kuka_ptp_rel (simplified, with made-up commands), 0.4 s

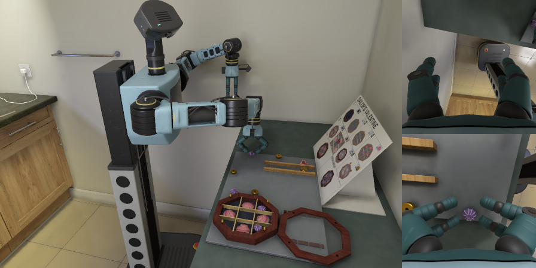R joints 87 -14 -105 65 -88 89 84, 410 87 26, -2 -24 -97, -100 8 0, 32, tips 19 -24 109, 19 24 109, -19 24 109, -19 -24 109. L joints 115 94 -92 130 -76 109 -52, 322 360 221, 0 0 -100, 0 -100 0, 112, tips 19 66 131, 19 -66 131, -19 -66 131, -19 66 131. Torso joints 689. Base. Camera 330 -999 662, -11 89 -44, 99 11 -4

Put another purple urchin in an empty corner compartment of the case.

R: PTP_REL {A1 -1.50, A2 -0.55, A3 -1.16, A4 -1.31, A5 -0.76, A6 -1.25, A7 -0.39}
R: GRIP(31.3)
L: GRIP(111.5)
